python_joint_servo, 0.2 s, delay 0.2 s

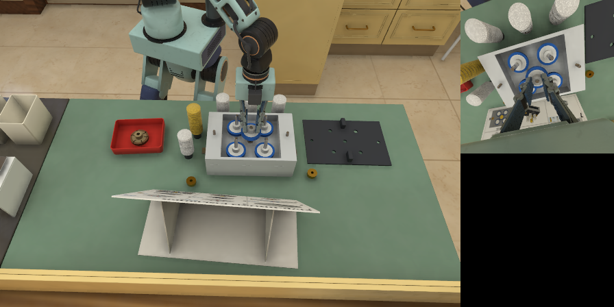R joints -35 30 32 106 -24 48 58, 281 413 138, 5 2 -100, -36 93 0, 23. Torso joints 349. Camera 838 583 858, -51 -22 -83, -39 92 0
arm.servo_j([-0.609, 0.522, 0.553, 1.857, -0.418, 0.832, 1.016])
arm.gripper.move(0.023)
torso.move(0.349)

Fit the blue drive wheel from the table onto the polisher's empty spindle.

arm.servo_j([-0.634, 0.583, 0.521, 1.880, -0.472, 0.753, 1.061])
arm.gripper.move(0.000)
